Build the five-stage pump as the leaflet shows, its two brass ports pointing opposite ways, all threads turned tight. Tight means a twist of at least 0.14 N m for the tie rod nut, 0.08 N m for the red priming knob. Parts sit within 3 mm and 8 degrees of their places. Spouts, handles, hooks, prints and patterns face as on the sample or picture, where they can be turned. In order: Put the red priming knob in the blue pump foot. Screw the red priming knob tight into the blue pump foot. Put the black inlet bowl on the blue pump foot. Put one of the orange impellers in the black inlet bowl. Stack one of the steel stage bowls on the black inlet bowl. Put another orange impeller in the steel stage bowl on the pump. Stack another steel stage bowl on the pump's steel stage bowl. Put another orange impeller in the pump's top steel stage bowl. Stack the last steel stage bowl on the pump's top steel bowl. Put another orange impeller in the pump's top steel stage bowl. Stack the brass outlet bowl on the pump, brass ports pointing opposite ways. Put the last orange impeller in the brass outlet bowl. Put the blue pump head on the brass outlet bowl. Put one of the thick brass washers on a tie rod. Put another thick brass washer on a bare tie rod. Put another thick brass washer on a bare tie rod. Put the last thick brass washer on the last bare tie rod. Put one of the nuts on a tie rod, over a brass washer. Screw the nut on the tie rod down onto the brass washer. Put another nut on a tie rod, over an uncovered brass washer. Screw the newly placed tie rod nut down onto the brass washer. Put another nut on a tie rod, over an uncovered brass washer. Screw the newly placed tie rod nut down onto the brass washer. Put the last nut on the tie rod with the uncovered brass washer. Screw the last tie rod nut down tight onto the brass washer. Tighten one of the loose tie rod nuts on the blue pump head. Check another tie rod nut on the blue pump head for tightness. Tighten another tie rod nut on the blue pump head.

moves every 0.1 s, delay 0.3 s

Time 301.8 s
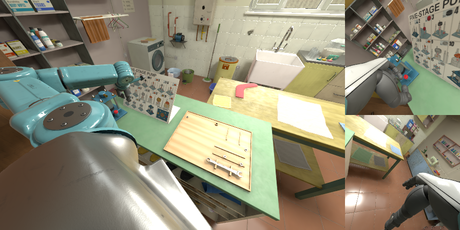C545 R631582193500600500592500539096t515488623i521606624m504606625e573541120 L434603384500600500575500434010t518471606i518435608m506457574e397543320 E553545

L554507489499516500500
L555506490499516500500
L555507490500516499500
L554508492500517499500
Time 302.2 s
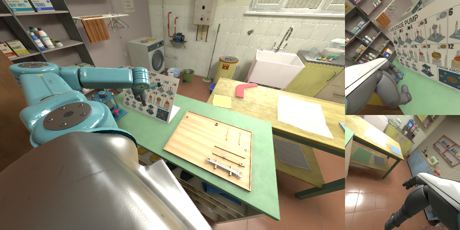C545 R631581193500600500592500539096t515488623i521606624m504606625e573541120 L457605379500600500559500419010t518471606i518435608m506457574e405543331 E553545

L554510495500518500500
L553513500500518500500
L552517506500518500500
L549520511500518499500e537503516
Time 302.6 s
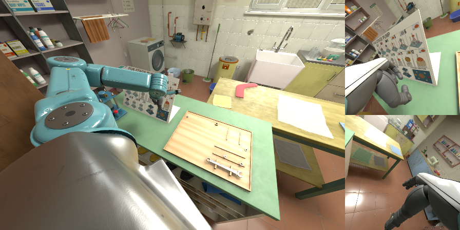C545 R631581192500600500592500539096t515488623i521606624m504606625e573541120 L480608375500600500537500407010t518471606i518435608m506457574e418544342 E553545

L546524517500518499500e534502513
L541526523500518499500
L536530529500517500500
L531531533501516499500
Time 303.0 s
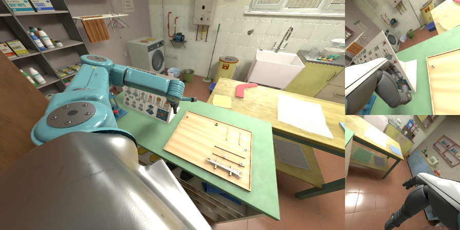C545 R631581193500600500592500539096t515488623i521606624m504606625e573541120 L502615376500600499512499401010t518471606i518435608m506457574e434546351 E553545

L525533534501514499500
L518533531501512499500
L510529521
L502524509500502499500
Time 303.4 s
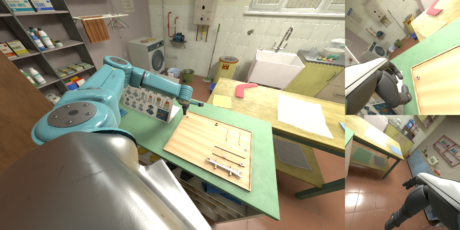C545 R631582193500600500592500539096t515488623i521606624m504606625e573541120 L518628388499600499487499401010t518471606i518435608m506457574e448550355 E553545

L499514503
L499505501
L500500501501500500500
hold
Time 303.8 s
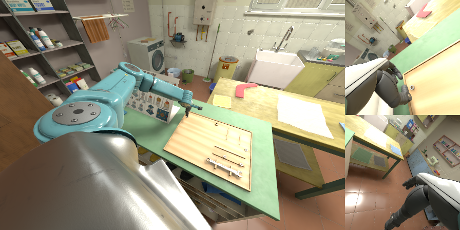C545 R631582193500600500592500539096t515488623i521606624m504606625e573541120 L523640396500600499476499403010t518471606i518435608m506457574e456555355 E553545

L499500500
hold
hold
hold
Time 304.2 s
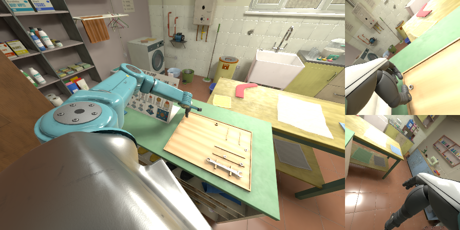C545 R631581193500600500592500539096t515488623i521606624m504606625e573541120 L523641397500600500475500403010t518471606i518435608m506457574e457556355 E553545

L500509499500501500500
L500518499e507505499
L500521499500501500500
L500517500
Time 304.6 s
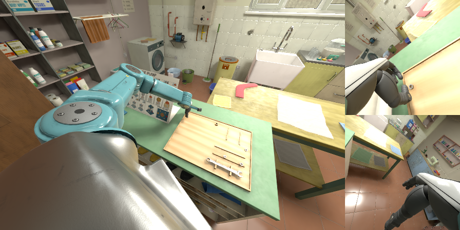C545 R631582193500600500592500539096t515488623i521606624m504606625e573541120 L523642397500600500475500403010t518471606i518435608m506457574e456556355 E553545

L499511500
hold
hold
hold
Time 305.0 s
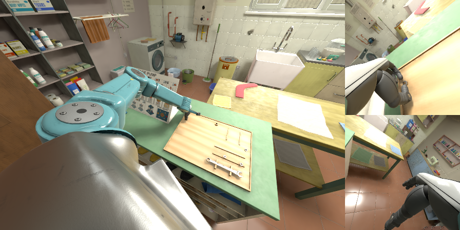C545 R631582193500600500592500539096t515488623i521606624m504606625e573541120 L523650396500600500474500403010t518471606i518435608m506457574e459559354 E553545

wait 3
Lt500495501i500505500
hold
Lt500496500i501506499
Lt500498500i501506500
Li501505500
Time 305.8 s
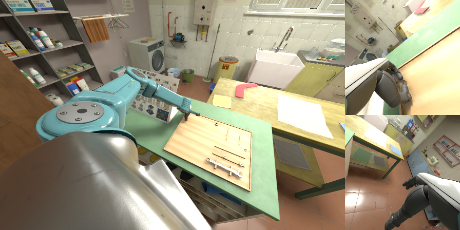C545 R631582193500600500592500539096t515488623i521606624m504606625e573541120 L523650396500600500474500403007t518469606i518437608m506457574e460560354 E553545

Lt500499500i500505500
Lt500501499i500501499
Lt500499498i500502498m500500499
Lt501496497i501504497m500500497
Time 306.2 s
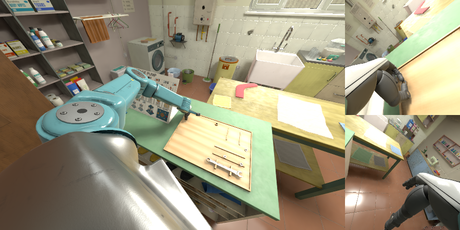C545 R631582193500600500592500539096t515488623i521606624m504606625e573541120 L523650396500600500474500403002t517466607i519443608m506457574e460560354 E553545

Lt501495497
Lt501494497i501506497m500500497
Lm500500497
Lm500500497
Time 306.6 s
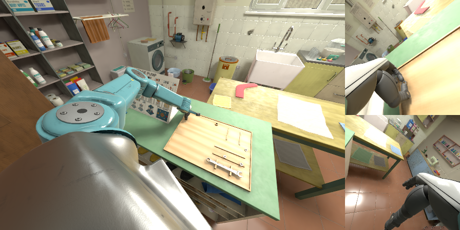C545 R631582193500600500592500539096t515488623i521606624m504606625e573541120 L523650396500600500474500403002t518467606i519443608m506457573e460560354 E553545

Lm500500497
hold
L500494500m500500497
L500482500
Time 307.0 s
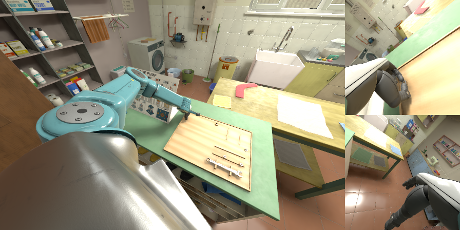C545 R631582193500600500592500539096t515488623i521606624m504606625e573541120 L523650396500600500474500403001t518466606i518443608m506457569e460560354 E553545

L499467498
L495455495500499500500m500500497
L488450488500497500500
L479453480500494500500e467479497
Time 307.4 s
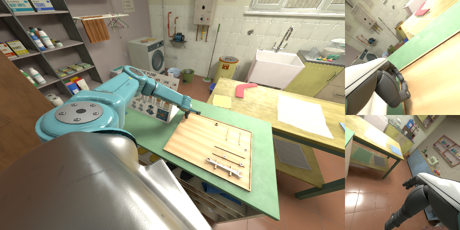C545 R631582193500600500592500539096t515488623i521606624m504606625e573541120 L523645396500600500474500403001t518466606i518443608m506457566e458558355 E553545

L472458476499491500500m500499499e464481494
L467460476499490501500
L462462480499490501500
L458464484499489501500
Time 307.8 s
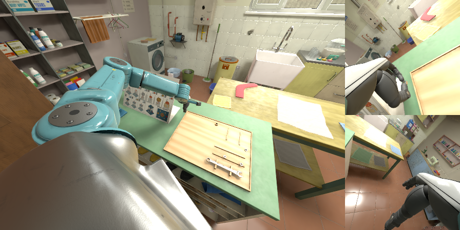C545 R631582193500600500592500539096t515488623i521606624m504606625e573541120 L517625390501600501480501402001t518466606i518443608m506457563e446550354 E553545

L454467489500488500500
L451471493500487500500
L448476499499487501500
L446480504499487501500
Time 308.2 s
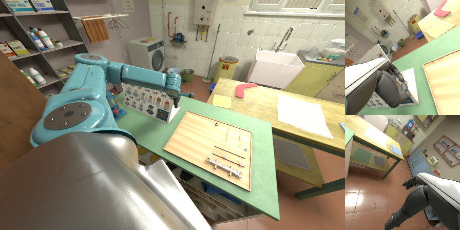C545 R631582193500600500592500539096t515488623i521606624m504606625e573541120 L501609382500600500495500400002t518466606i518443608m506456563e430545349 E553545

L445484508499487501500e466503472
L445487512500487500500e470505471
L445491516500487500500e474505472
L445494518500488501500e479503475
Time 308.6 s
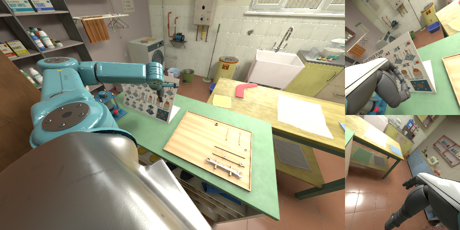C545 R631582193500600500592500539096t515488623i521606624m504606625e573541120 L478599382500600500514500401002t518466606i518443608m506456563e413544339 E553545

L446497520500488501500e484502479
L447498522500488500500e487502482
L447499522500488500500
L446500522500488501500
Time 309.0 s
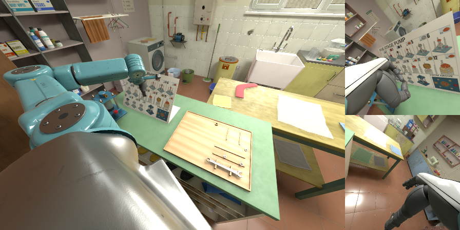C545 R631582193500600500592500539096t515488623i521606624m504606625e573542120 L455595389500600500532500405002t518466606i518443608m506456563e402545327 E553545

L446501522500487501500
L447501523501487500500
L448501523501487500500t499495498m500499500e500504500
L448502523501487501500
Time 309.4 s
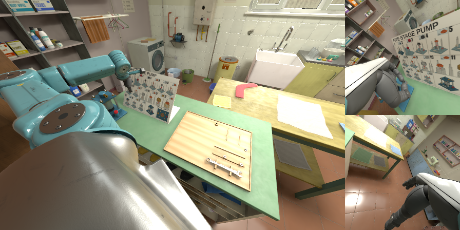C545 R631582193500600500592500539096t515488623i521606624m504606625e573541120 L432595398500600499548499412002t518466606i518443608m506456563e397546320 E553545

L448504524500486501500
L448505525500486501500
L448506525501485501500
L449507525501485501500
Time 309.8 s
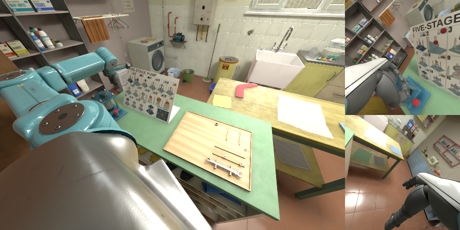C545 R631582193500600500592500539096t515488623i521606624m504606625e573541120 L410596408500600499564499423002t517466607i518443608m506455563e397546320 E553545

L456511522500487500500
L469515517500490500500
L482517511501494501500
L493516505
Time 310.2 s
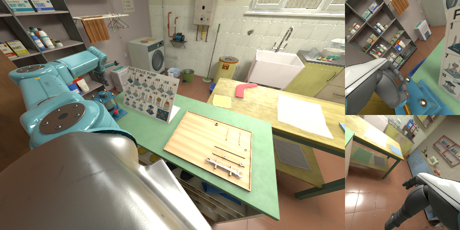C545 R631582193500600500592500539096t515488623i521606624m504606625e573541120 L388599418501600499579499439002t517467607i518443608m506455563e403545328 E553545

L498511501501499501500
L500505501
L501502501
hold
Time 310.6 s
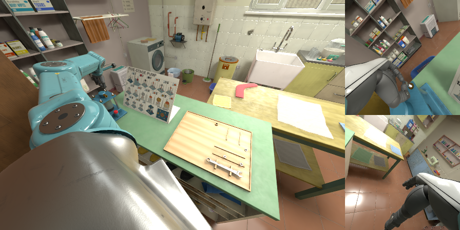C545 R631582193500600500592500539096t515488623i521606624m504606625e573541120 L381606422501600499584499445002t517467607i518443608m506455563e410546336 E553545

hold
hold
hold
hold
L500502500
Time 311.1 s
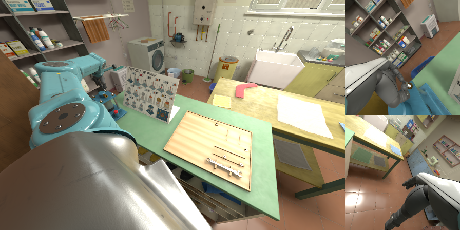C545 R631582193500600500592500539096t515488623i521606624m504606625e573541120 L381606422500600500584500445002t517467607i518443608m506455563e411546336 E553545

L499504500
L499505500t501494496
L500504500
hold
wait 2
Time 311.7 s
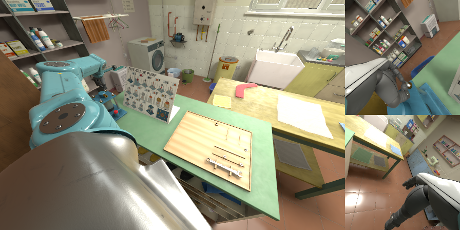C545 R631582193500600500592500539096t515488623i521606624m504606625e573541120 L381608422500600500584500445002t517467607i518443608m506455563e411546337 E553545

hold
hold
hold
hold
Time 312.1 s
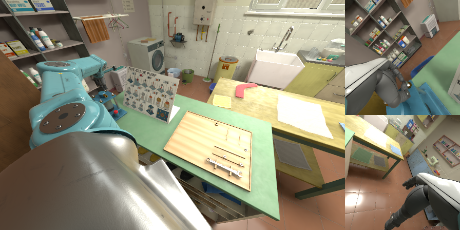C545 R631582193500600500592500539096t515488623i521606624m504606625e573541120 L381608422500600500584500445002t518466607i518443608m506455563e411546337 E553545

L500503500
L500505500
L500506500
L500505500
L500503500
hold
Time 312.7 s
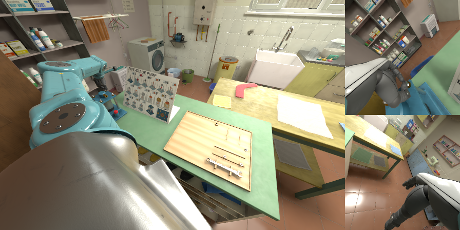C545 R631582193500600500592500539096t515488623i521606624m504606625e573541120 L381609422500600500584499445002t518466607i518443608m506455563e411546337 E553545

hold
Lt500497499i501503499
Lt500499500i500501500
Lt500501500i500499500
Lt500502500i499498500
